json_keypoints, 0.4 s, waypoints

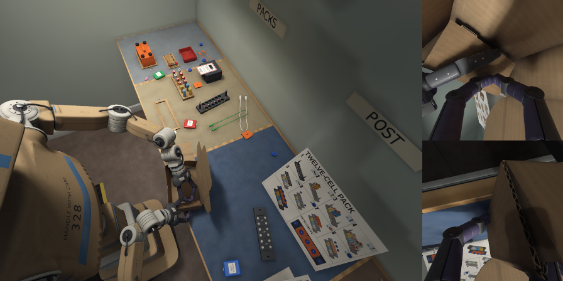R 411 -100 874, 68 6 -73, 13 97 21, 28, tips 0 -10 147, 0 35 150. L 432 -70 915, 4 -71 -71, 89 35 -30, 0, tips 0 7 144, 0 -5 144. Base. Camera 382 -319 1869, 24 44 -86, 90 -43 3
{"right": {"points": [329.6, -107.2, 961.8, 407.7, -122.7, 868.9, 414.1, -76.4, 878.9], "thumb": [0.0, -9.6, 146.8], "index": [0.0, 34.7, 150.1]}, "left": {"points": [426.8, 14.6, 1000.1, 440.5, -66.7, 912.3, 422.7, -73.6, 918.2], "thumb": [0.0, 7.4, 143.8], "index": [0.0, -5.2, 143.9]}, "base": [0.0, 0.0, 0.000]}

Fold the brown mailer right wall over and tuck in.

{"right": {"points": [329.1, -107.0, 960.9, 408.3, -115.0, 869.6, 412.7, -83.3, 876.5], "thumb": [0.0, 26.4, 122.8], "index": [0.0, -28.3, 112.0]}, "left": {"points": [433.2, 4.3, 1032.4, 437.0, -75.6, 942.4, 417.1, -76.5, 944.6], "thumb": [0.0, -5.5, 135.8], "index": [0.0, 14.1, 131.5]}, "base": [0.4, -0.6, 0.000]}
